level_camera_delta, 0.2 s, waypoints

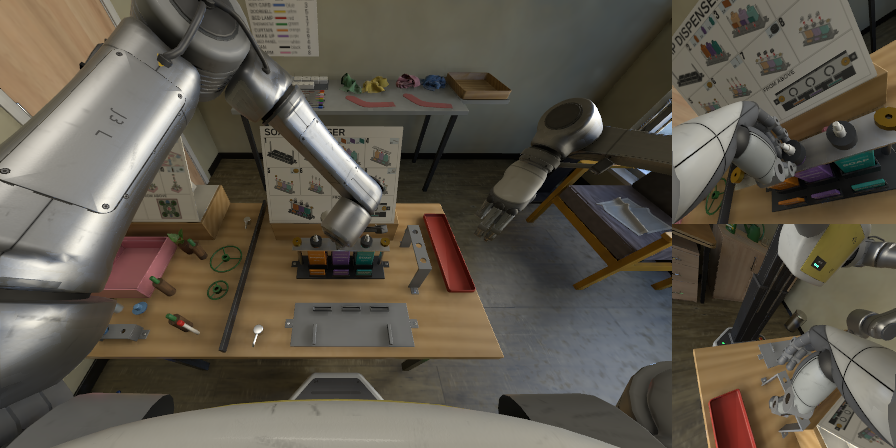R 371 411 335, 0 100 -1, -77 0 -64, 51, tips 13 17 134, 26 84 135, 7 84 136, -11 43 71. L 6 540 388, -2 100 0, 22 0 -98, 18, tips 15 -31 134, 25 -73 136, 6 -58 131, -11 -47 60. Base. Head 0 50. Camera 685, 0 77 64, 100 0 0

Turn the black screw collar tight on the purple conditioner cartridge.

R502501501501500500501t500499500r500500499 L510497504500505498486t502475491i499516495m500499500r500501500 B500500500 E500500
